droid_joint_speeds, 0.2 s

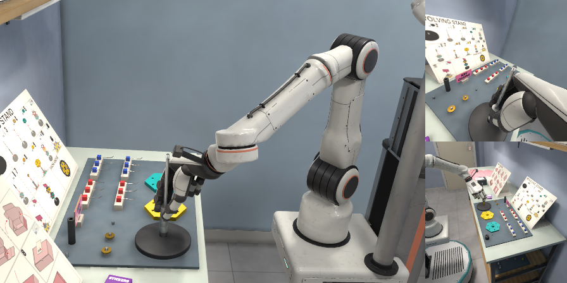R joints -37 -1 119 -70 81 115, 531 143 108, 33 7 -94, 26 -96 2, 12, tips 21 50 176, 34 81 178, 9 85 178, -15 61 79, -31 60 72. Torso joints 334. Base. Camera 543 1111 721, -11 -91 -40, -99 8 9

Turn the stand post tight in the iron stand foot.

[-0.05, 0.68, -0.79, -0.08, 1.31, 0.43, 1.00, 0.000, 0.000, 0.000, 0.000, 0.000, 0.000, 0.000, 0.000, 0.000, 0.000, 0.000, 0.000, 0.000, 0.000, 0.000, 0.000, 0.000, 0.000, 0.00]
